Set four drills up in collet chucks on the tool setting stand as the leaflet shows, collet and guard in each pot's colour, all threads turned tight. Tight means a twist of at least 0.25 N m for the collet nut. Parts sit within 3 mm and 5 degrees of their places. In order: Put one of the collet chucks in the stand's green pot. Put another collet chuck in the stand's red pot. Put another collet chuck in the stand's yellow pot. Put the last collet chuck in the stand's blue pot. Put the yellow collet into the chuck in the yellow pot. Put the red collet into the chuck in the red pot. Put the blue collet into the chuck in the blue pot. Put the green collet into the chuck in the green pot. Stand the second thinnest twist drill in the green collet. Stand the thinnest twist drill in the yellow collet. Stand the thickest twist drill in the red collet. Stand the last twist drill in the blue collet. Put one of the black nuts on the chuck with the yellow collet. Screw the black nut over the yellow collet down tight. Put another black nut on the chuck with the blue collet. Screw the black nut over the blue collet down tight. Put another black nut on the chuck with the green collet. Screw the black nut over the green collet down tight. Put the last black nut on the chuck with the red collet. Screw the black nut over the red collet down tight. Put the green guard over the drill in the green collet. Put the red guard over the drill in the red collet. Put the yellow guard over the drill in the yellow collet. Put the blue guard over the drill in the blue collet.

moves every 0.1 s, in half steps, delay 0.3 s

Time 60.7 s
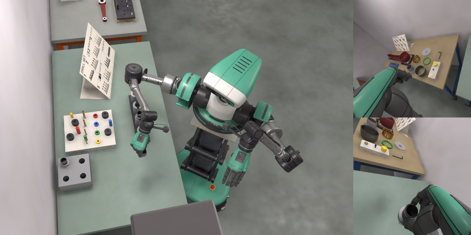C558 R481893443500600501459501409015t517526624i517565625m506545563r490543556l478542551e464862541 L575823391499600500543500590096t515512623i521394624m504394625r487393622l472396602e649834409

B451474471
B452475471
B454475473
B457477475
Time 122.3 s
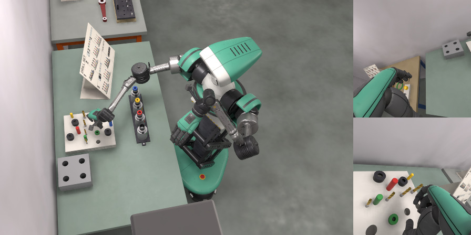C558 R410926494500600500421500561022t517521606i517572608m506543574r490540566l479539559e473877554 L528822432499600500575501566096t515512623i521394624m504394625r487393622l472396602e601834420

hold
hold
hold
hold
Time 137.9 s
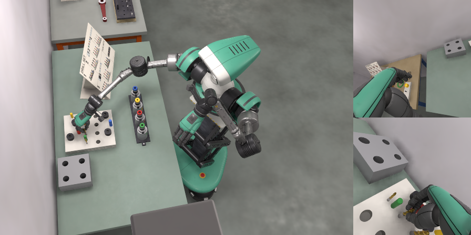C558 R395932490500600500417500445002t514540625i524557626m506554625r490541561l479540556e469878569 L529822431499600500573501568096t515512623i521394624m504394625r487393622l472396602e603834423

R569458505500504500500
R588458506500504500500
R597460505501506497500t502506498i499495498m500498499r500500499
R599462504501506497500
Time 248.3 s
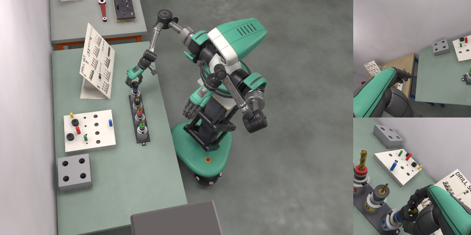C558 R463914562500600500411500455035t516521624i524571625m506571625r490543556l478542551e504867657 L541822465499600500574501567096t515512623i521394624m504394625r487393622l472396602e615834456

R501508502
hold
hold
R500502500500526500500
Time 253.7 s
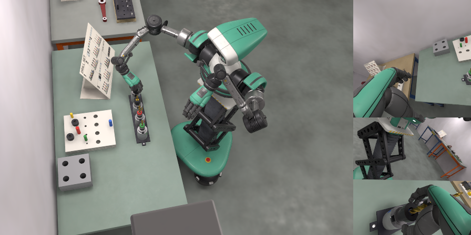C558 R463921561500600499591500458052t515514624i524579625m506580626r490540566l479539559e488860634 L541822465499600500574501567096t515512623i521394624m504394625r487393622l472396602e615834456

R501500502501390502500
R503498501503390501500
R500500500503390501500e498476471
R498498501501390502500
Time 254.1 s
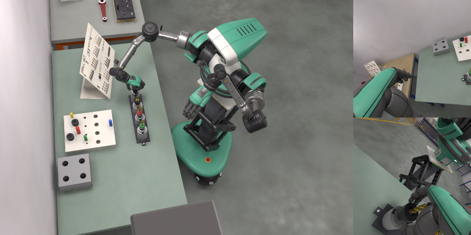C558 R463921561500600499593500538052t515514624i524579625m506580626r490540566l478539560e483858617 L541822465499600500574501567096t515512623i521394624m504394625r487393622l472396602e615834456

R500498500501390502500e505476504
R501500502501392502500
R500500500501392502500
R500498500500390500500
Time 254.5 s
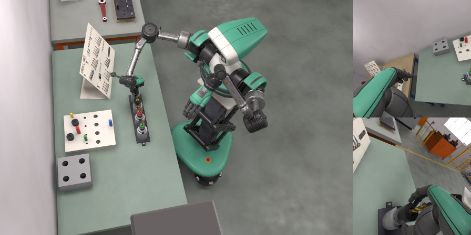C558 R463921561501600499534500594052t515514624i524579625m506580626r490540566l478539560e482853612 L541822465499600500574501567096t515512623i521394624m504394625r487393622l472396602e615833456

R501498502500390500500
R501500502498392501500
R500500500498392501500
R500500500498390501500
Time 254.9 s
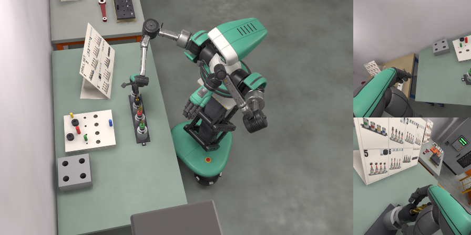C558 R463921561501600500454500589052t515514624i524579625m506580626r490540566l478539560e484851619 L541822465499600500574501567096t515512623i521394624m504394625r487393622l472396602e615833456

R500500500498390501500
R501498502498394501500
R501498502498410501500
R498498501498430501500
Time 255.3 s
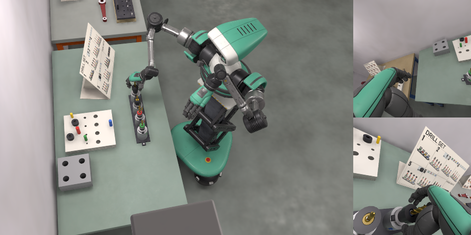C558 R463921561501600500404501526052t515514624i524579625m506580626r490540566l478539560e491857639 L541822465499600501574501567096t515512623i521394624m504394625r487393622l472396602e615833456

R500500500497460499500
hold
hold
Rt500503500i500497500m500497500
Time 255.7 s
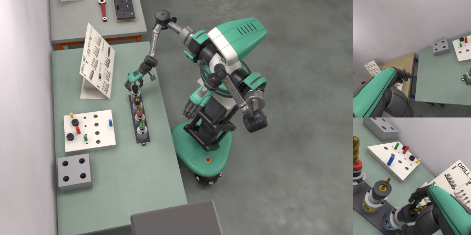C558 R463921562500600501408500460052t515514624i524579625m506580626r490540566l478539560e503866655 L541822466499600500574501567096t515512623i521394624m504394625r487393622l472396602e615833456

R500500500t500505500i500495500m500495500
Ri500495500m500495500
Rt500505500i500495500m500495500
Rt500504500i500494500m500495500
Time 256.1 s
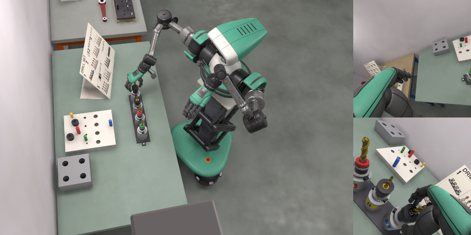C558 R463921561500600500411500455049t515515624i524578626m506579626r490540566l478539560e504867657 L541822465499600500574501567096t515512623i521394624m504394625r487393622l472396602e615833456

Rt500504500i500494500m500495500
Rt500499500i500494500m500495500
Rt500502500i499498500m500499500
Rt501507499i499497499m500498499r500500499l501500499
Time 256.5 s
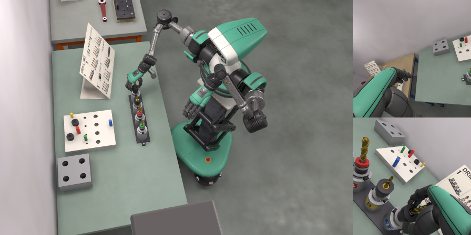C558 R463921561500600500411500455038t515519625i524572626m506572626r490540566l478539560e504867657 L541822465499600500574501567096t515512623i521394624m504394625r487393622l472396602e615833456

Rt501513497i499495498m500496498r500500497l501500497
R501500502500504500500t501515497i499493498m500494498
R500500500500528500500r500500497
R500500500500556500500i499492499m500493498r500500497l501500498
R500500500502582499500l501500498
R500500500503600501500r500500497l500500498
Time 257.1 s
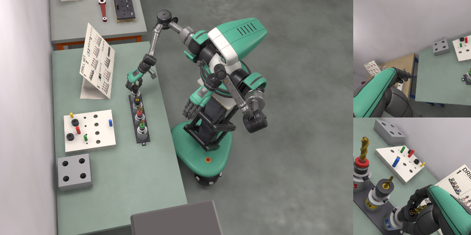C558 R463921561500600500410500456036t515521624i524571625m506571625r490540564l479539557e504867657 L541822465499600500574501567096t515512623i521394624m504394625r487393622l472396602e615833456

R501500497503608501500r500500497l500500498
R502500499502610499500
R502500499502610499500t503514498r500501497l500501498e460474401
R502500499502610499500
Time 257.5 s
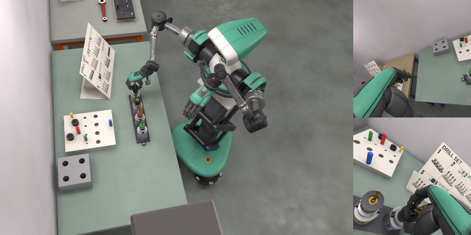C558 R463921562500600499401500512035t514520624i524570626m506571625r490540561l479539555e493860644 L541822466499600500574501567096t515512623i521394624m504394625r487393622l472396602e615833456

R502500499502608499500e483490425
R501500497502608499500t504514497r500501499l500501499e489488435
R499500498502610499500e493484447 Le500502500
R499500498500610500500e496488461
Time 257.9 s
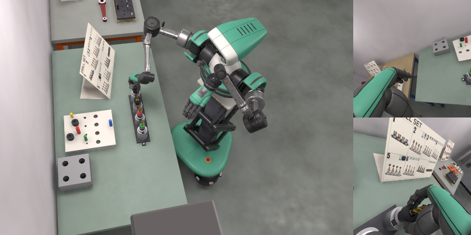C558 R463921562500600499441501581035t514521624i524570626m506571625r490541558l479540553e485855623 L541822465499600500574501567096t515512623i521394624m504394625r487393622l472396602e615833456

R499500498500610500500r499501499l500501499
R499500498497610499500
R497500499497610499500
R497500499497610499500e501510527
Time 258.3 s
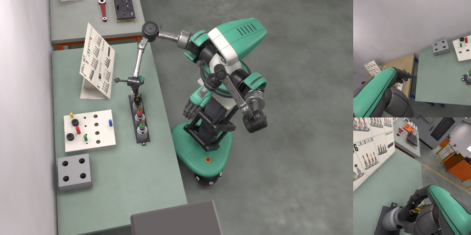C558 R463921561499600501519500598035t515521624i524570626m506571625r490541557l478541552e483852612 L541822465499600500574501567096t515512623i521394624m504394625r487393622l472396602e615834456

R497502499498610501500
R497502499498612501500
R498500501497612499500
R498500501496610500500
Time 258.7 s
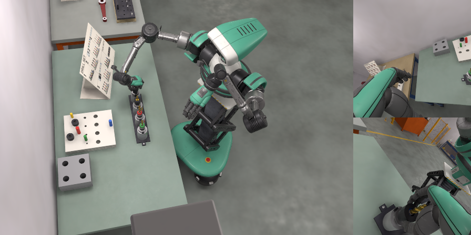C558 R463921561500600501585500553035t515521624i524571626m506571625r490542556l478542551e482855614 L541822466499600500574501567096t515512623i521394624m504394625r487393622l472396602e615834456

R497502502497610502500
R498502501498612501500
R498502501498612501500t501513498i498491498r500501500
R497502502498608501500
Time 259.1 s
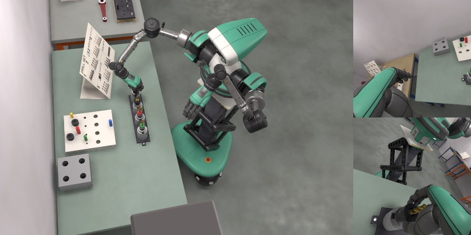C558 R463921561500600501596500473035t515521624i524571626m506571625r490542556l478542551e486858629 L541822465499600501574501567096t515512623i521394624m504394625r487393622l472396602e615834456

R497500502497592502500
R498500501497572502500
R498502501498540501500
R498500501498514501500
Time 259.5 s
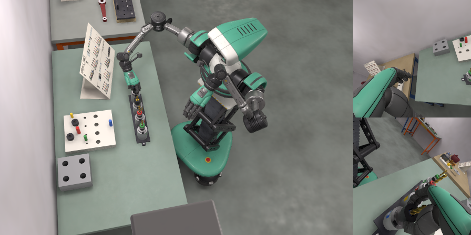C558 R463921561501600501546501411035t515521624i524570626m506571625r490543556l478542551e496863648 L541822465499600501574501567096t515512623i521394624m504394625r487393622l472396602e615834456

hold
hold
Rt501510499i499494499m500495499
Rt500503500i500498500m500498500
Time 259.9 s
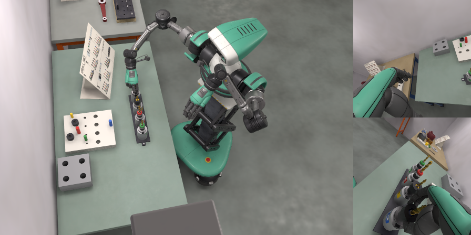C558 R463921561501600500514500401035t515521624i524570626m506571625r490543556l478542551e502865654 L541822465499600500574501567096t515512623i521394624m504394625r487393622l472396602e615833456

Rt500499500i500501500m500501500
R498502501t500499500i500501500m500501500
Rt500498500i500502500m500502500
Rt500498500i500502500m500502500
Rt500495500i499507500m500506500r500499501l500499501
Ri499508499m500507499r500498504l500500503
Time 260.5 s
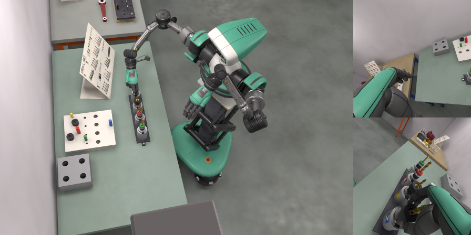C558 R463921561500600500514500401039t515519625i524572626m506572626r490543556l478542551e502865655 L541822465499600500574501567096t515512623i521394624m504394625r487393622l472396602e615833456

Ri500505500m500505500r500499503l500499504
Ri500502500r500499507l501498506
R500498500500496500500
R500498500500472500500i500499500l501499502
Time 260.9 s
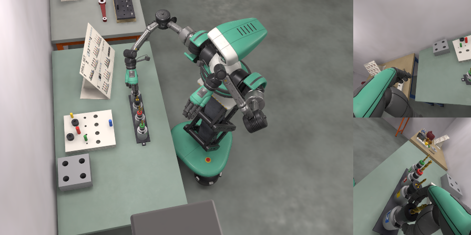C558 R463922561500600500514500401048t515515625i524578626m506577625r490542557l478541552e502865655 L541822465499600500574501567096t515512623i521394624m504394625r487393622l472396602e615833456

R500500500500444500500r500500502l500500502
R500500500500418500500r500500502
R499500498500400500500e444474426
R499500498502392499500
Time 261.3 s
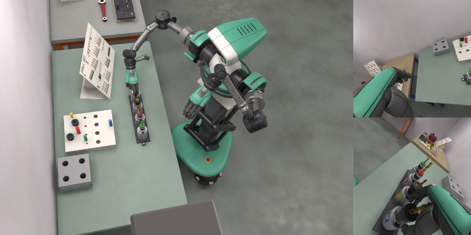C558 R463921561500600500523500403052t515514625i524580626m506580626r490541564l478540558e501865653 L541822466499600500574501567096t515512623i521394624m504394625r487393622l472396602e615833456

R499498498502392499500l501499501
R502500499502392499500e459480406
R502498499500390500500
R500496500500390500500
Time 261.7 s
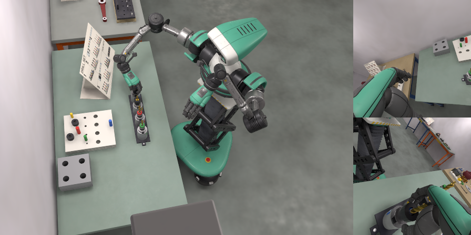C558 R463922561500600500580500440051t515514625i524580626m506580626r490541566l478540559e490860638 L541822466499600500574501567096t515512623i521394624m504394625r487393622l472396602e615833456

R500498500503390501500
R501500502503390501500e491486448
R503500501503390501500
R500498500501392502500
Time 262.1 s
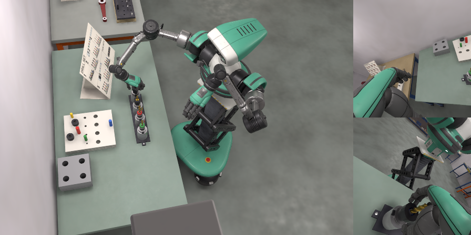C558 R463921561500600499598500518051t515514625i524580626m506580626r490540566l479539560e483857620 L541822465499600500574501567096t515512623i521394624m504394625r487393622l472396602e615834456

R500498500501392502500e501482490
R500498500501390502500
R498498501501390502500
R499500503501390502500
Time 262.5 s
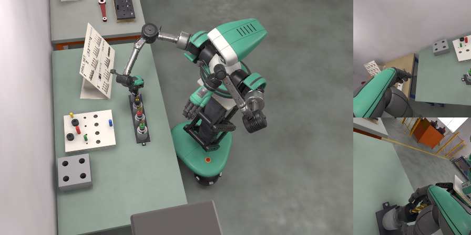C558 R463922561501600499553500585051t515514625i524580626m506580626r490540566l479539560e482855612 L541822465499600500574501567096t515512623i521394624m504394625r487393622l472396602e615834456

R501500502500390500500e511492549
R500498500498392501500
R500498500498392501500
R501500502498390501500
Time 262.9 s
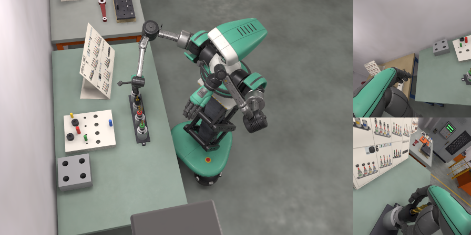C558 R463922561501600500473500596051t515514625i524580626m506580626r490540566l479539560e483852616 L541822465499600500574501567096t515512623i521394624m504394625r487393622l472396602e615834456

R501500502498390501500
R502500499498392501500
R500500500498394501500
R498498501498410501500
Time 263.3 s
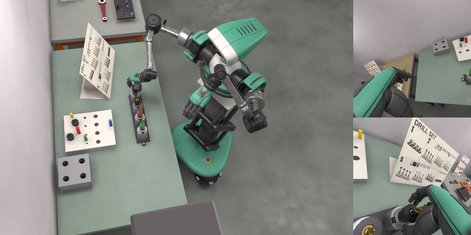C558 R463922561501600500411501546051t515514625i524580626m506580626r490540566l479539560e488854633 L541822465499600501574501567096t515512623i521394624m504394625r487393622l472396602e615834456

R498498501498430501500
R500498500498460501500
hold
hold
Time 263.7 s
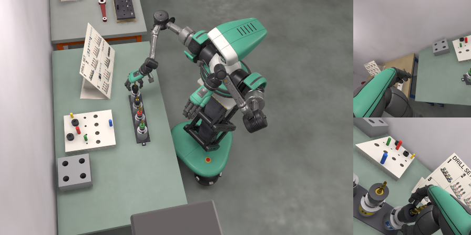C558 R463921561500600501404501471051t515514625i524580626m506580626r490540566l479539560e500865653 L541822466499600500574501567096t515512623i521394624m504394625r487393622l472396602e615834456

Rt500503500i500497500m500497500
Rt500505500i500494500m500495500
Rt500505500m500495500
Rt500505500i500493500m500494500
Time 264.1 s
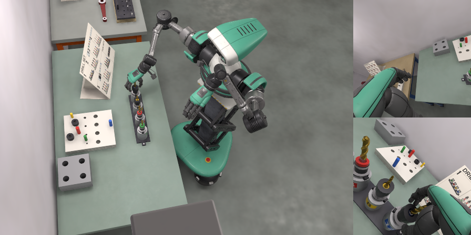C558 R463921561500600501411500455051t515514625i524580626m506580626r490540566l479539560e504868656 L541822465499600500574501567096t515512623i521394624m504394625r487393622l472396602e615834456

Rt500505500i500493500m500494500
Rt500501500i500493500m500494500
Rt500500499i500498499m500494499
Rt501506499i499495499m500498499l500500499
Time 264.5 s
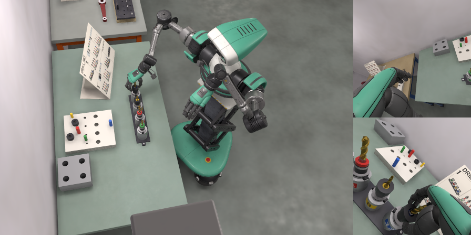C558 R463921561500600500411500455041t515518625i524573626m506574626r490540566l479539560e504868656 L541822466499600500574501567096t515512623i521394624m504394625r487393622l472396602e615834456

Rt501512498i499494498m500497498r500500497l500500498
Rt501517497i499492498m500495498l501500497
R501500502500504500500r500500497
R500500500500526500500t501514497i499491498r500500497l501501497
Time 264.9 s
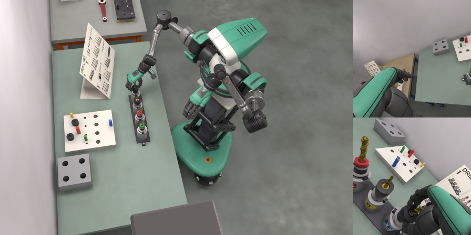C558 R463921561500600500411500455037t515518624i524571626m506570626r490540566l479539560e504868656 L541822465499600500574501567096t515512623i521394624m504394625r487393622l472396602e615834456

R500500500500554500500r500500497
R502500499500582500500r500500497l500500498
R502500499500600500500t503514497r500500497l500500498
R502500499502608499500
